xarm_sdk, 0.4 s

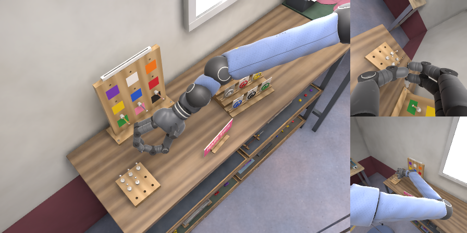R 744 30 185, 35 73 -59, 67 24 70, 0, tips 0 -11 159, 15 9 160, -15 8 160. Base. Camera 340 300 1069, 37 -41 -83, -79 -61 -5
arm.set_servo_cartesian([743.8, 29.6, 184.6, 130.3, -23.9, 135.3])
arm.set_gripper_position(0)
arm.move_thumb(0.0, -11.5, 159.0)
arm.move_index(15.2, 8.9, 160.4)
arm.move_middle(-15.2, 8.1, 160.0)
base.move(0.0, 0.0, 0.0)

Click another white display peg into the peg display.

arm.set_servo_cartesian([799.7, -5.5, 199.0, 144.0, -8.3, 150.3])
arm.move_thumb(0.0, -0.5, 151.7)
arm.move_index(15.2, -0.8, 154.9)
arm.move_middle(-15.2, -0.6, 154.8)
